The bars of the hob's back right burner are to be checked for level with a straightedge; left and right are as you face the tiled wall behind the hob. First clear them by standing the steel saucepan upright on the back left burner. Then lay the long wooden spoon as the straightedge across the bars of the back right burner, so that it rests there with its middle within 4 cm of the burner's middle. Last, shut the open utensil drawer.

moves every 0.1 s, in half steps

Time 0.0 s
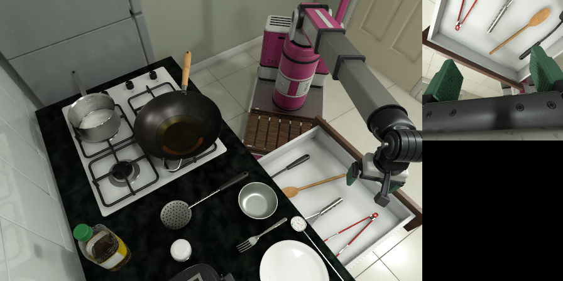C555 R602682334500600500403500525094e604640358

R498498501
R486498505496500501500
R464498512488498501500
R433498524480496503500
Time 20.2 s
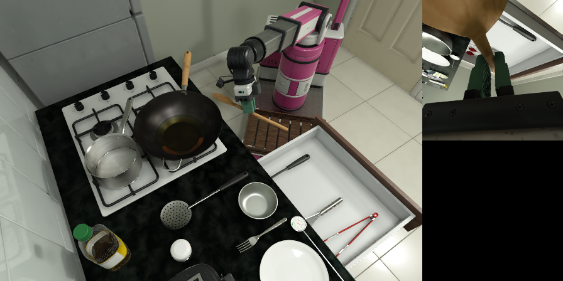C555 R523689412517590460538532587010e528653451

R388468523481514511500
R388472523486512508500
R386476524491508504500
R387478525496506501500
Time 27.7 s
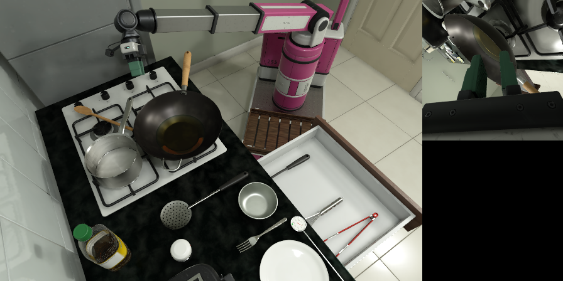C555 R426676449514571431504569572021e437649492

R612472525479488525497
R615482518489490525500
R615496512502496526497
R616506507514502527500
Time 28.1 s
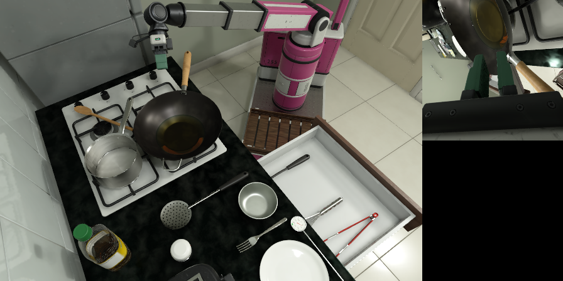C555 R449674453505569428488572569015e463648499

R614516503524504527500
R614526496526504526500
R610532491526506526495
R609538487525506524500
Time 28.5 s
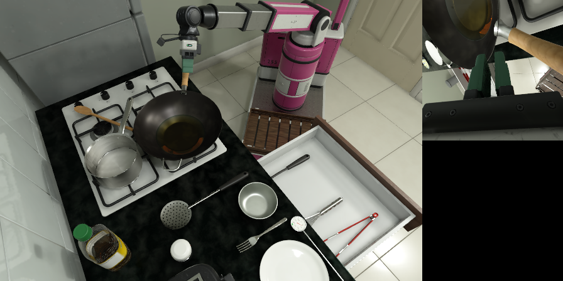C555 R471680452489581442479555581010e492649495

R607542484525506524500
R607542484525506524500
R605542485525504524500
R605542485524504522500
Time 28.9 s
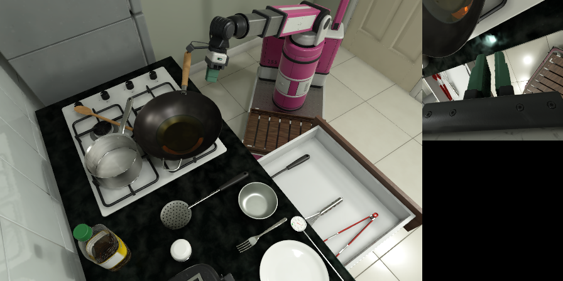C555 R493689449472586458474536590010e520655487

R605542485524506522496
R607540484524506522500
R607538487525504524490
R607538487525504524500
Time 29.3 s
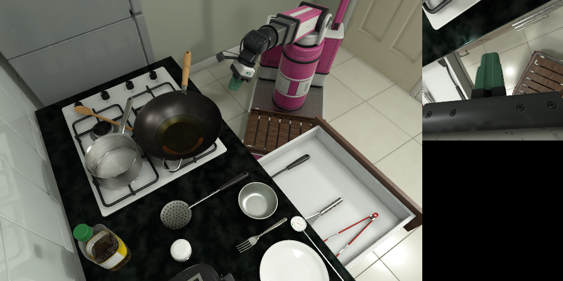C555 R515697446456586474473515595000e546663479

R608538488520504520500
R609536487510500517500
R609536487502496513500
R611534486498494511500
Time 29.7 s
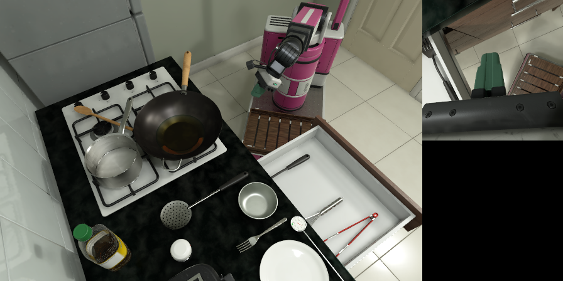C555 R537705443446582479472506596000e570672475

R611534486497494510500
R611534486495492511500
R609534487495492511500
R611534489495492511500
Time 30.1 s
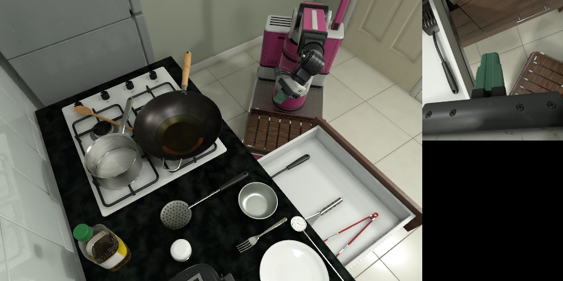C555 R557711441441577475467506594000e592680476

R612532487494494509500
R612532487494494509500
R611532489497492510500
R612532490497492510500
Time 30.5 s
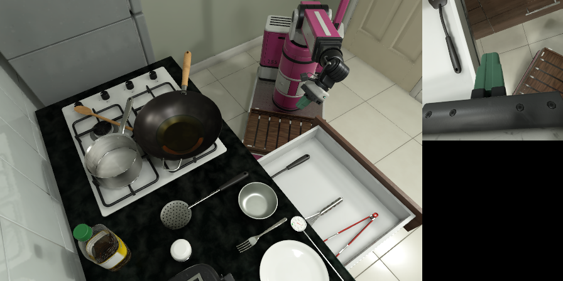C555 R583719438436571469462505592000e613689477

R612534490497492510500
R612534487495492511500
R609536487495494511500
R608538488495494511500
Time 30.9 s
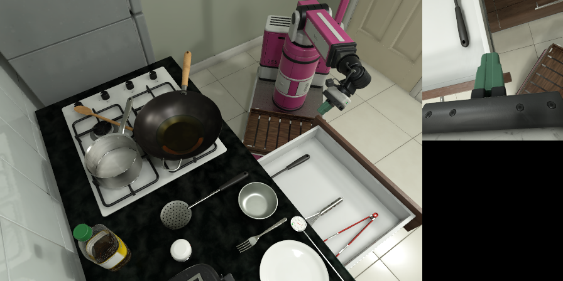C555 R603725436432565465458505590000e634697478

R601550488497492510500
R592566487495492511500
R577582486497492512500
R561594488497492512500
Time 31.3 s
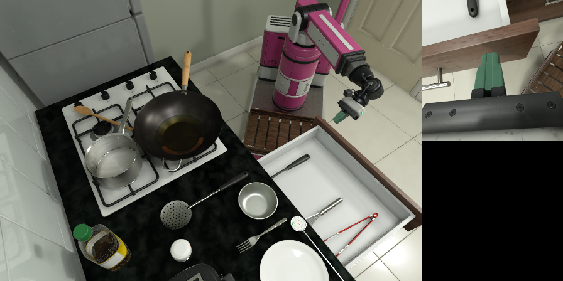C555 R624741433428556459452503588000e651711478

R541598488498492511500
R523598491500494510500
R511582492500496507500
R504556495499498506500
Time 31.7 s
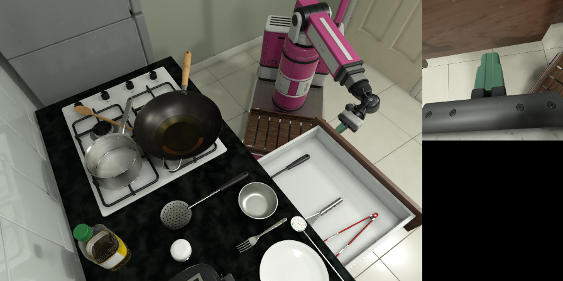C555 R628759431426551455449500586000e657730477

R500530497
hold
hold
R500498500
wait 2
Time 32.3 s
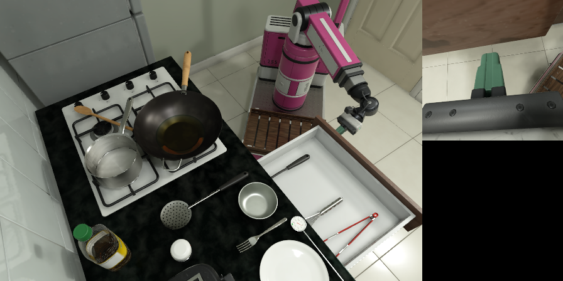C555 R629762431426550455449500586000e658733477

hold
R496500501
hold
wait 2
R487500492
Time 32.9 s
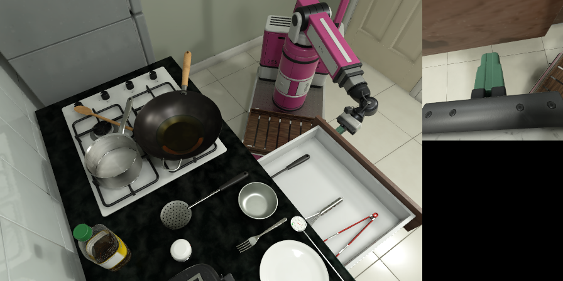C555 R628762431426550455449500586000e658733477

R474500484
R463500477
R457498475
R449498471
